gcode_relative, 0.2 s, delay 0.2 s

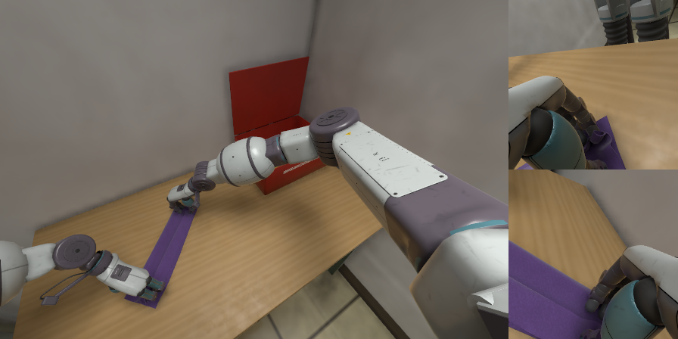R 642 176 823, 2 4 -100, 39 92 4, 25, tips 21 35 152, 30 80 155, 6 80 155. L 353 294 822, 2 1 -100, 35 94 2, 32, tips 21 -34 153, 30 -87 154, 6 -87 154. Base. Head -12 45. Camera 115 -17 1545, 69 -15 -71, -21 -98 0

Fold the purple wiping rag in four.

T1 G91 G1 X0.6 Y1.7 Z-0.8 A0.0 B0.0 C0.0 S41.4
T1 M100 (thumb) -0.2 -3.1 0.2
T1 M100 (index) 0.0 2.9 0.0
T1 M100 (middle) 0.0 2.6 0.0
T2 G91 G1 X0.9 Y2.1 Z0.0 A0.0 B0.0 C0.0 S49.4
T2 M100 (thumb) 0.0 2.5 -0.1
T2 M100 (index) -0.1 -2.5 0.0
T2 M100 (middle) 0.0 -2.4 0.0
